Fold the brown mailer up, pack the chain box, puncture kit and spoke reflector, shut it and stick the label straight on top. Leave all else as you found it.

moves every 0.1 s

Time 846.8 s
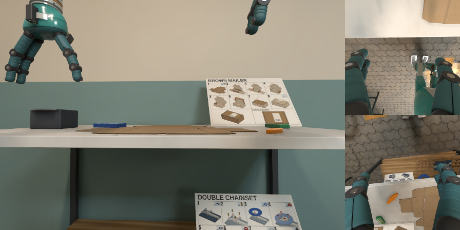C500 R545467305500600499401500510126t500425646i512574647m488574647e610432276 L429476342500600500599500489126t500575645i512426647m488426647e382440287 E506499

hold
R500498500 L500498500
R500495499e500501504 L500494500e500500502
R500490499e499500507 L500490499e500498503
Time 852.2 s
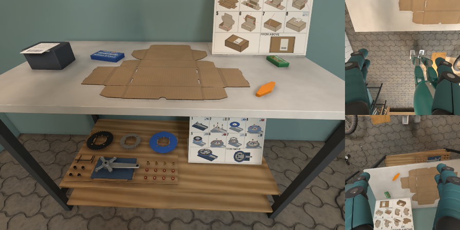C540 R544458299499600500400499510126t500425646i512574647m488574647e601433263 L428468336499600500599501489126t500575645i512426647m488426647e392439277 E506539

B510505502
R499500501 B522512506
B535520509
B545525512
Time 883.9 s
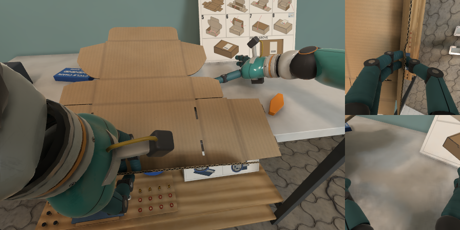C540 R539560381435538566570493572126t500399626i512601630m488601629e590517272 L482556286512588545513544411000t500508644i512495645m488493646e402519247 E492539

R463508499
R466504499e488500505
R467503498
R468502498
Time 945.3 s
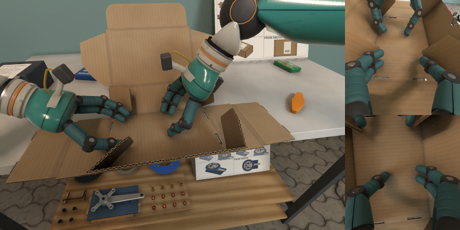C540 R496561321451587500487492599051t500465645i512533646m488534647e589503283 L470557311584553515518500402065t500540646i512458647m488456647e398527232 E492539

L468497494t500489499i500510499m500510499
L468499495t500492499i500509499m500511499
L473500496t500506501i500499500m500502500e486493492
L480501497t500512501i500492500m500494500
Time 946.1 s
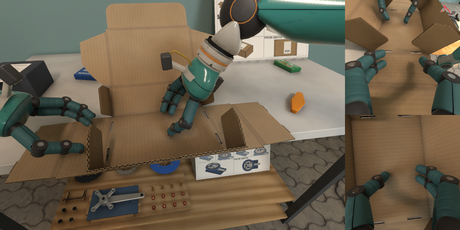C540 R496561321451587500487492599051t500465645i512533646m488534647e589503283 L454556308584553515518500402065t500541646i512460646m488460646e390523226 E492539

R500501501500500500500
hold
Rt500497501
Rm500499500
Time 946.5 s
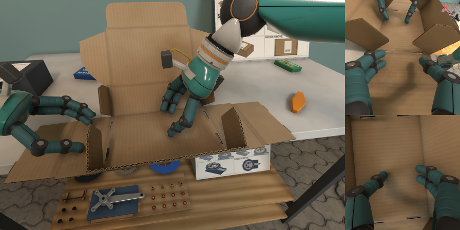C540 R497561321451587500486493599055t500462646i512533646m488535647e589502283 L454556308584553515517500402065t500542646i512459646m488459646e390523226 E492539

Rt500501500 L499501499
Rt500501500 Lt500508500i500493500m500493500
R499505500t500502500 Lt500516500i500484500m500484500
R500507500 L500503500t500521500i500477500m500478500
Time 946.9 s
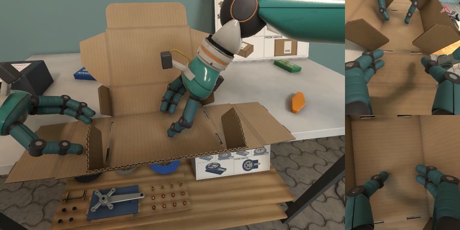C540 R497561321451587500486492599054t500463646i512533646m488534647e589502283 L454556308584553515518500402073t500546646i512456646m488455647e390523226 E492539

R500509499t500503500 L500503501500501499500t500525500i500474500m500474500
R500510500 Lt500524496i500474495m500474495
R500510500t500503500 L500502502t500526489i500474489m500474489
L499502502t500524485i500473484m500473484
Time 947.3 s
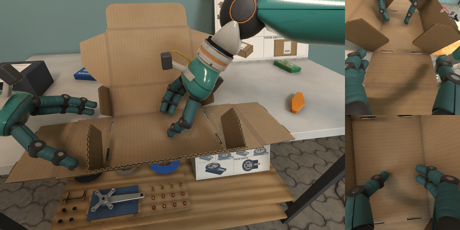C540 R496561321451587499486493599053t500464646i512533646m488534647e589503283 L454556309584552514517500401126t500580642i512420643m488420643e391523227 E492539

Rm500499500 L499502502499501499500t500520486i500477486m500477486
L499502502t500514489
Rt500503499 L499502502500501499500t500508493
L499501502500501499500m500499499
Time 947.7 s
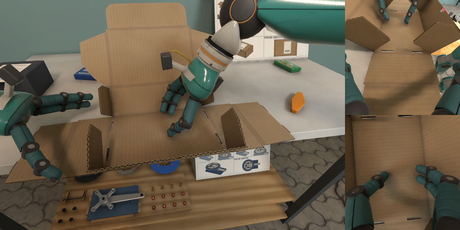C540 R496561321451587499486493599053t500464645i512533646m488534646e589503283 L454557309585551513515500401126t500601627i512398629m488397629e391523228 E492539

L499501503500501499500
Rt500504500 L500501503500501499500
Rt500505501m500498501 L500502503500501499500
L499502503500501499500
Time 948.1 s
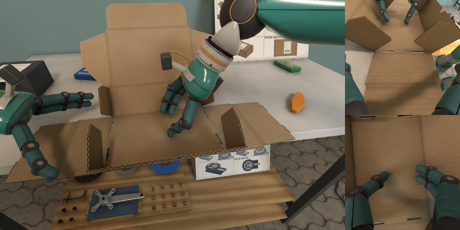C540 R496561321451587500486493599053t500464645i512533646m488534646e589503283 L454557310586550512514499401126t500602626i512397629m488398629e392524229 E492539

L499502503500502499500
Rt500505500 L498502503
L499502503500501499500
Rt500506500 L499502503500501499500
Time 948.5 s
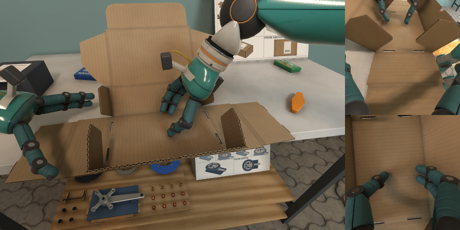C540 R496561321451587499486493599053t500464646i512533646m488535647e589503283 L453557311587549510512499401126t500602626i512397629m488398629e393523231 E492539

Rm500497500 L499502503500502499500
L499502503500502499500
Rt500506500 L498502504500501498500
L498502504500501498500
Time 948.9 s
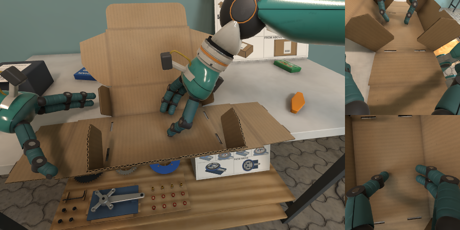C540 R496561321451587499486493599053t500464646i512533646m488535647e589503283 L453558312588547508510500400126t500602626i512397629m488398629e394523233 E492539

Rt500507500 L499502504500502499500
Rm500496500 L499502504500502499500
L499502504500502499500
L499502504500502499500
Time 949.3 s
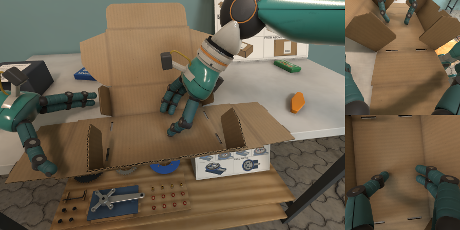C540 R496561321451587499486493599053t500464646i512533646m488535647e589503283 L452559313589545506507500400126t500602626i512397629m488398629e396523236 E492539

L500502504500502498500
L500502504
Rt500507499m500495500 L501502504500501499500
L506503506500502498500
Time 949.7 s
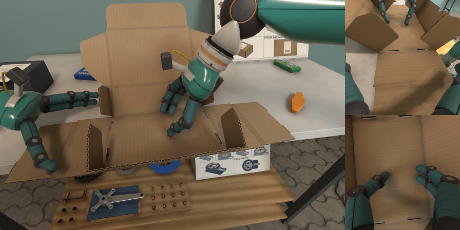C540 R496561321451587499486493599052t500465646i512533646m488535647e589503283 L453559314590543504504500400126t500602626i512397629m488398629e397522238 E492539

L517505509500503498500
L527504508501503498500
L529502502501502499500
Rt500505500 L523500492502501500500
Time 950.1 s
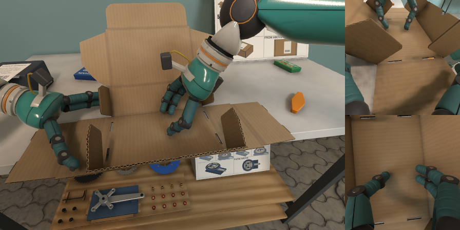C540 R496561321451587500487493599050t500466645i512533646m488534647e589503283 L462560316591541501500501400126t500602626i512397628m488398629e403524243 E492539

L513499482504502500500
Rt500504500 L509499479505500500500i500503502
L512500485506493501500i500504503
L513500493506489501500i500504503
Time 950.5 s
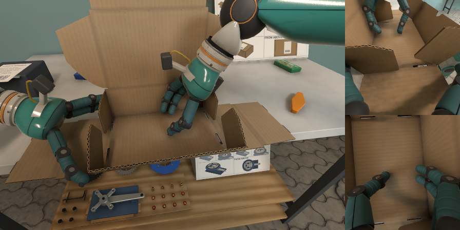C540 R496561321451587500486492599049t500467645i512533646m488533647e589503283 L467560310591541508506508400126t500602626i512397628m488398629e401529232 E492539

L513499497505492500500
Rt500502501 L510498500503496500500t500492507i500501501m500509505
Rm500498500 L507496501501499500500t500488510m500514508
Rt500501501i500502501 L504495500500501500500t500488510
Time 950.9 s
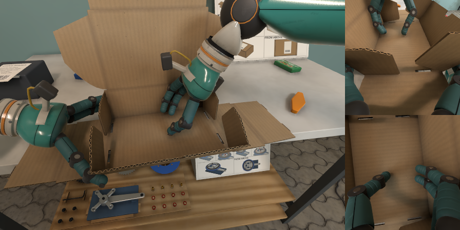C540 R497561321451587500486492599048t500467645i512533646m488532647e589503283 L469560310589541519516510402126t500599629i512397628m488403632e401531226 E492539

L503494501499501500500t500502498i500501501m500511507
L502494502499501500500t500499501i500504503m500499500
Rt500500501i500501500m500499500 L501494502499500500500t500496502i500506505m500500499
L500494501498500500500i500504504m500499499
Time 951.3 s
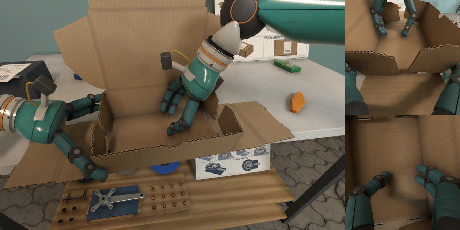C540 R496561321451587500486492599049t500467646i512534647m488532647e589503283 L469558310590540518517506402126t500595632i512398629m488409636e400531227 E492539

Rt500499500m500500499 L499494501498500500500i500503502m500501500
L499495502498500500500i500503502m500501501
Ri500500499 L499496502498500500500m500502501
Rt500498501m500501501 L498497502498499500500t500498502i500503502m500502501
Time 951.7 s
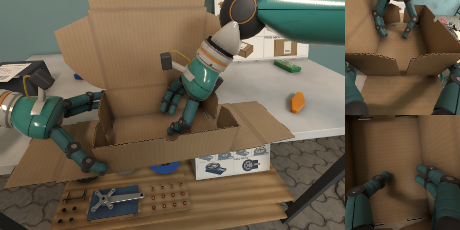C540 R496561321451587500486493599050t500467645i512535647m488532646e589503283 L468556310590541517517502402126t500592634i512400630m488410636e399530228 E492539

Ri500499500m500501501 L498498502498499500500
L498499501498499500500t500497502m500502501
Rt500498501 Lt500495503i500502502m500503502
Rm500503501 L499501501t500494504i500504503m500504502
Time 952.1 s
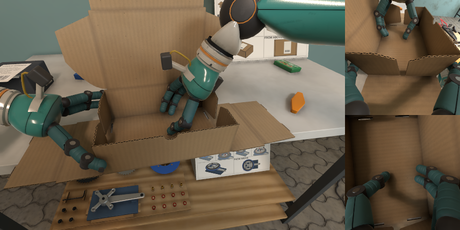C540 R496561321451587500486493599049t500466645i512534647m488532646e589503283 L468555311590541517518500402126t500591635i512402631m488411637e399529228 E492539

Rt500497501 Li500504503m500504502
Lt500494504i500504503m500504503
Rm500504501 Lt500494503i500504502m500505503
R501508500 Lt500493504i500504503m500506504
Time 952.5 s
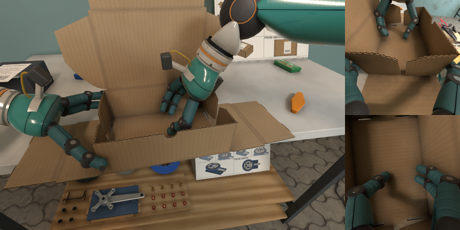C540 R496561321451587500486493599049t500466645i512534647m488532646e589503283 L468555311590541517518500402126t500588637i512405634m488413638e399529228 E492539

R505500500501498499500 Lt500492505i500505503m500507504
R511489499501496499500t500496502m500505501 Lt500491505m500508504
R519473501502496499500t500496501 Lt500490505i500505502m500509504
R526462502502497500500t500500499m500500499 Lt500488506i500509504m500512506
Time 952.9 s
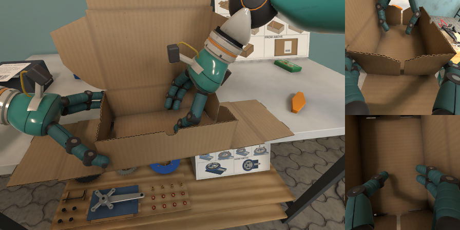C540 R501555321452588499482491598055t500463647i512534647m488536647e593499283 L468555311590541517518500402126t500585639i512410636m488415639e399529228 E492539

R533461502501498500500t500502499m500498500 Li500508504m500512506
R536464502500498500500t500498499i500504500m500502500 Lt500489505i500507503m500513506
R539472500504496499500t500488500i500513500m500511500 Lt500488505i500506503m500514506
R540482496509493499500t500480500i500521500m500520500 L501502500500501500500
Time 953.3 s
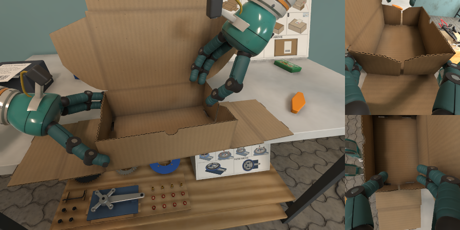C540 R516540321453588501478487597061t500460646i512538647m488538647e606490279 L468555311590541517518500402126t500584640i512415638m488416640e399529228 E492539

R537493493512490499500t500477500i500525500m500525500 L500504502500504500500m500514506
R533502492514489499500t500473500i500524500m500524500 L500505504500506500500
R529506492514489499500t500482500i500519499m500519499e529489474 L499505504500505500500
R529507491514489499500i500512499m500512499
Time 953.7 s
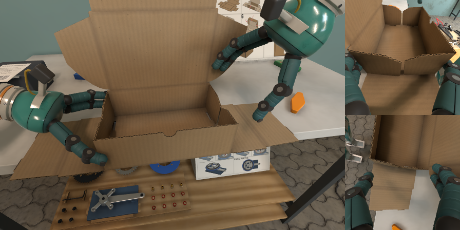C540 R531539318453587512464469588122t500429646i512568647m488568647e620485269 L468555312591540511512500401126t500584639i512415639m488417640e400528232 E492539

R529506491515489499500t500494499i500506499 Lt500488506i500506503m500513506
R529506491515489500500t500497499 L500505500
R529506491514489499500i500501500
R529507491514489499500
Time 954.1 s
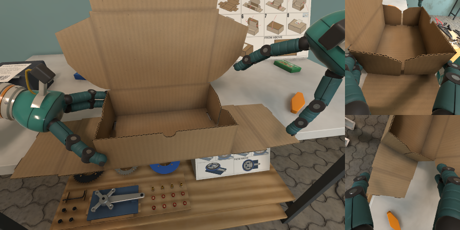C540 R542541315451584522452453574126t500425645i512574646m488574647e630479256 L468555312591540511512500401126t500585639i512416639m488417641e400528232 E492539

R530506492515489499500 Lt500487506i500507503
R530506491515489499500
R529506491515489499500
R528506491514489500500
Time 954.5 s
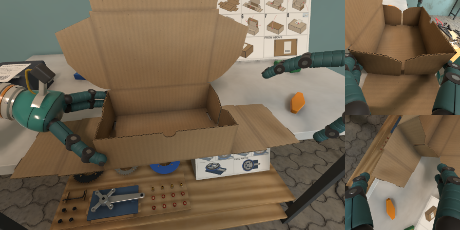C540 R555544311448579532441439553126t500425645i512574646m488574647e637469244 L468555312591540511512500401126t500585639i512417639m488417641e400528232 E492539

R528507492513489500500
R528508493512489499500
R530514494510488497500e506505480
R535523495507486494500e506522479
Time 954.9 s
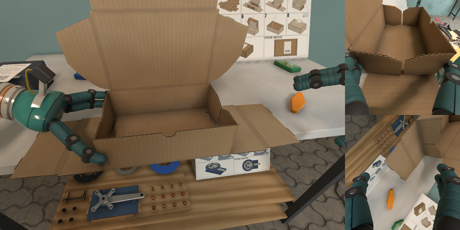C540 R569547308443573538432432528126t500425645i512574646m488574647e640464235 L468555312591540511512500401126t500585639i512417639m488417641e400528232 E492539

R537529496502485493500e504529484 Lt500488506i500507504m500511505
R536532499499485491500e500528495
R529528500498488492500
R521521500498491494500 Lt500487506i500509504
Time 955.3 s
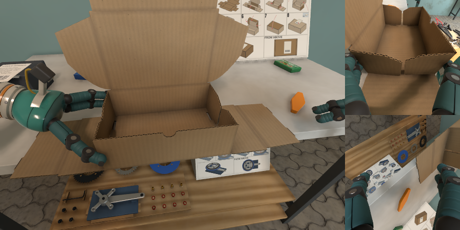C540 R582559306444578529422439513126t500425645i512574646m488574647e640476231 L467555312591540511512500401126t500585639i512417640m488417641e400528232 E492539

R512514499498495496500
hold
R501501501
hold
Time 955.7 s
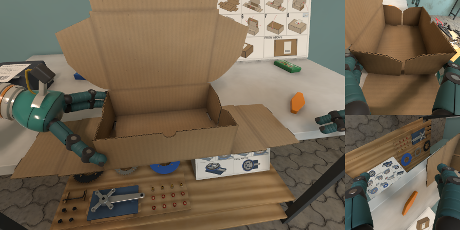C540 R587564306446581524419443509126t500425645i512574646m488574647e640478232 L468555312591540511512500401126t500586639i512418640m488418641e400528232 E492539

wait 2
R500500500 Li500509505
R499499499
hold
Lt500487506i500511505
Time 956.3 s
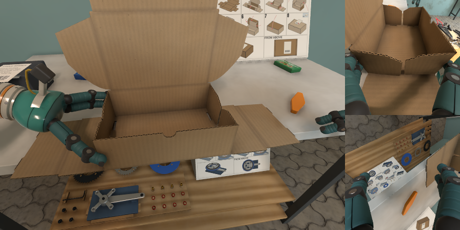C540 R586563306446581524419443509126t500425645i512574646m488574647e640478232 L467555312591540511512500401126t500586639i512417640m488418641e400528232 E492539

hold
hold
R503511503500499500500 L500504499t500485507i500513505m500512505
R506523506500499499500 L500503499t500484507i500514505
R502535504 Lm500513505
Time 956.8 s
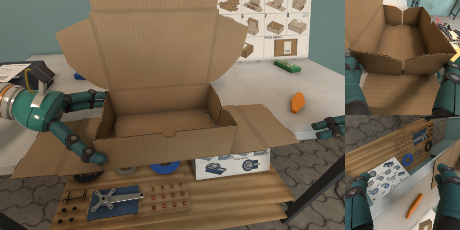C540 R588570307446581523418443509126t500425645i512574646m488574647e639482232 L467555312591540511512500401126t500586639i512418640m488418641e400528232 E492539

R494539501
R482526497
R475505497
R478488497e502488507
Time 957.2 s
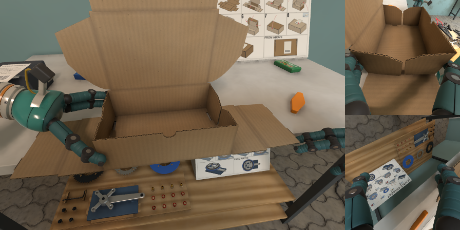C540 R580577306446581523418443509126t500425645i512574646m488573647e636491234 L467555312591541511512500401126t500586639i512418640m488418641e400528232 E492539

R485478498
R488472500
R487469502t500505500i500495500m500497499 Li500514506m500511505
R483468506500499501500t500513500i500487500m500490499
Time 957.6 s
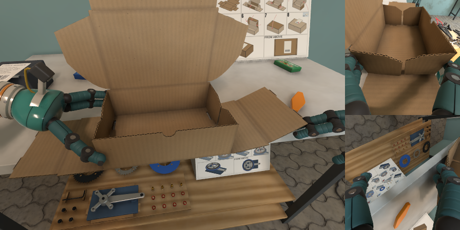C540 R575567306446581523418443509126t500426645i512573647m488570648e638482236 L467555312591541511512500401126t500586639i512418640m488418641e400528232 E492539

R479468509500497501500i500488500m500491499
R475471510500496501500t500504501i500498501m500499500
R472474510500494502500t500509502i500494501m500495501
R469477510500493504500t500516502i500490502m500489502
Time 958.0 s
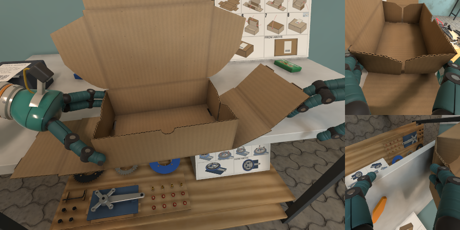C540 R563553310442579519419441502102t500441647i512559648m488560648e637479241 L467555312591540512513500401126t500586639i512418640m488418641e400528232 E492539

R469479509500492504500t500520501i500486501m500485502
R468481507500492504500t500516500i500489501m500487501 L502503499
R468484506500492504500t500509499i500494499m500492499e490510518
R470488504500492505500t500507499i500495499m500493499e489511518
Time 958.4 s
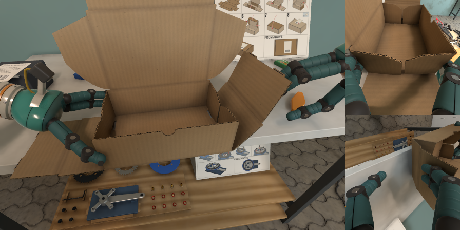C540 R550545313436576512423436493068t500459647i512544649m488545648e633484248 L467555312591540511512500401126t500586639i512418640m488418641e400528232 E492539

R474491503500492505500t500510497i500492498m500490498
R478495501499493504500t500513496i500489497m500487497
R481497501500495503500t500493499i500505498m500502498
R484499500500496502500t500487501i500512500m500509500 Lt500485507i500516507
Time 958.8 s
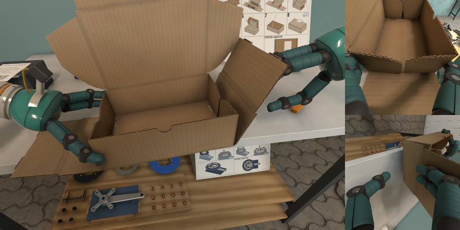C540 R541542314431572506428432486056t500464645i512536646m488536646e629489253 L467555312591540511512500401126t500586639i512418640m488418642e399528232 E492539

R485499500500496502500t500487501i500515500m500513500
R484499500500496503500i500512499m500510500
R484500499500496503500t500501500i500506499m500505500
R483502499500496503500t500502500i500502500
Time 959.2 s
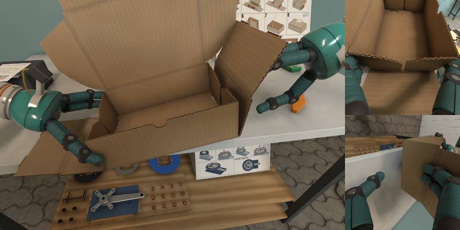C540 R535541314427568502433428481072t500456646i512546646m488545646e626492256 L466555312591540511512500401126t500586639i512418641m488419642e399528232 E492539

R479503498501496503500m500501500
R474505495502497503500i500501501
R471507494504498502500i500501501m500502500 Lm500509503
R471509493504500495500i500500502m500503501 Lt500477510i500507503m500515506
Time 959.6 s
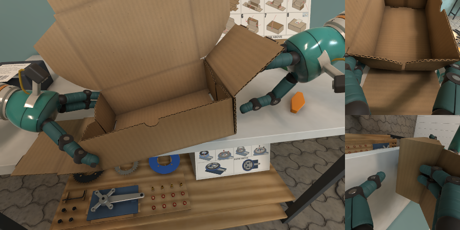C540 R527541313423564501438426476064t500457646i512540644m488536646e623497258 L464555312591541511512500401126t500587638i512417640m488419642e399527232 E492539

R472511493504503487500m500506501
R476510496504504483500i500505503m500510501e488488523
R479511495502503483500i500509504m500513502
R481510495501502487500i500513504m500517502
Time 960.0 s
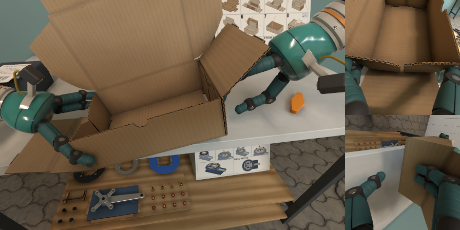C540 R525542313433574507427436476057t500457646i512532644m488531645e622493262 L462556312590541511512500401126t500585639i512413637m488416641e398527232 E492539

R499500501500500500500t500504500i500512505m500516503 L500501501500500500500
Ri500515505m500518503
Ri500514503m500516501
Ri500511501
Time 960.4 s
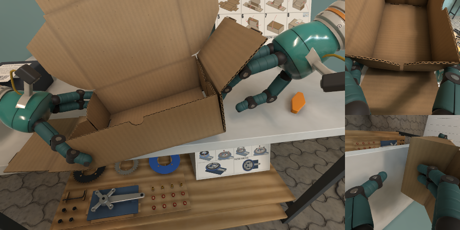C540 R525542313432573507428435476060t500460646i512536648m488538647e623492261 L461556312591541510511500401126t500584640i512413637m488416641e398527232 E492539

hold
R497503499t500499500i500512500m500512500
R505505499i500512500
R513506499i500512500
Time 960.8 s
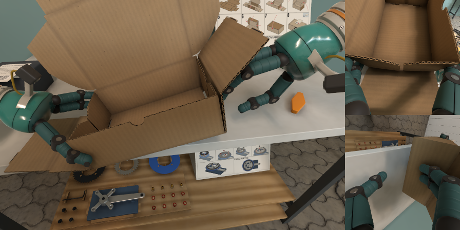C540 R528543313433573507427436475066t500460646i512542648m488543647e623492261 L462556312591541510511500401126t500584640i512414638m488416641e398527232 E492539

R519507499
R521507499i500505499m500505500 L503500500500499501500
R524508500i500501499m500501500 L504500500500501503500
R525508500i500493499m500499500 L505499501499503505500
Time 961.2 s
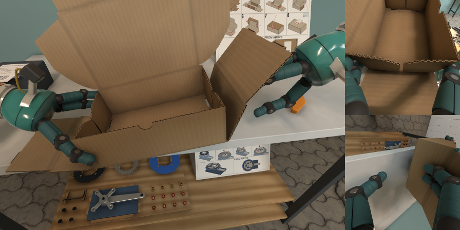C540 R537546313433574508427436475071t500460646i512548647m488548647e627490256 L463556312590544509510500400126t500583640i512414638m488416641e398526232 E492539

R528510500i500491499m500497499 L506499501499504507500
R528510500m500496499 L505498501499503507500
R530511500m500495500 L503499500500502504500
R530510500m500495500
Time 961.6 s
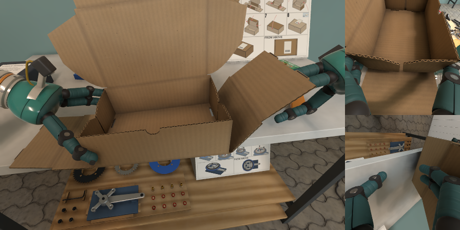C540 R549550313433574508427436476064t500460646i512540646m488543647e631489250 L465555312586551505506500400126t500583640i512414638m488416641e398524236 E492539

R531509500
R533506501m500497500
R535504501
R535502500
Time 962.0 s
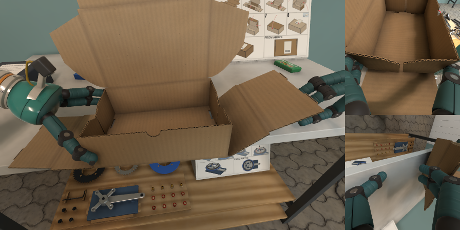C540 R562552313433574508427436476063t500460646i512540646m488539647e634487245 L465555312586551505506500400126t500583640i512414638m488416641e398524236 E492539

R530501500
R522500501
R512500501
R505501500 Lm500520508
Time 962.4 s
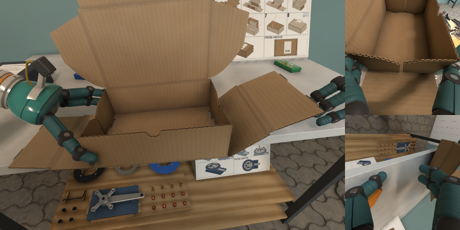C540 R572552313433574508427436476063t500460646i512540646m488539647e635486242 L465555312586551505506500400126t500583640i512414638m488416641e398524236 E492539

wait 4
L501500499
hold
hold
hold
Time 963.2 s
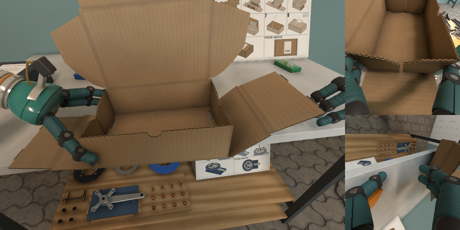C540 R572552313433574508427436476063t500460646i512540646m488539647e635486242 L465555312586551505506500400126t500583640i512414638m488416641e398524236 E492539

R504492500498503499500t500498500i500501500m500502500e503487500 L503499496500497503500
R508482501496508497500 L505499493499495505500
R508471502495512495500 L504501494499496504500
R501465501495515495500i500501500 L502504497500498502500
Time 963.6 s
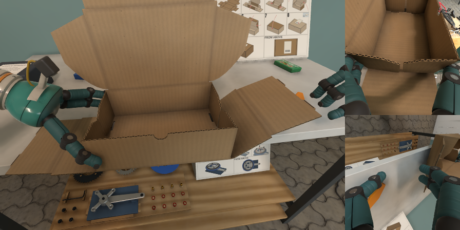C540 R574547314436576510423438484065t500458646i512540646m488540647e637477241 L466555310583555509511500401126t500583640i512414638m488416641e396524233 E492539

R482465501497515495500
R463470500498513496500
R453474501499511497500
R450477502500511498500
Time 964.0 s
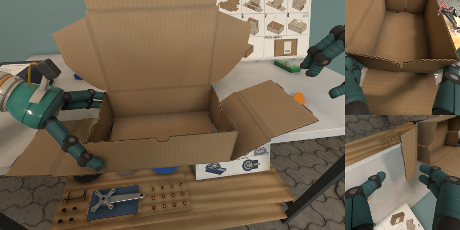C540 R562532314445581520418444504066t500458646i512540646m488541647e637467244 L467556310582556510512501401126t500583640i512414638m488416641e396524233 E492539

R448483503502510499500
R446490505503509499500 Lt500482507i500511505m500521508
R445494507503508499500
R444496508504507499500
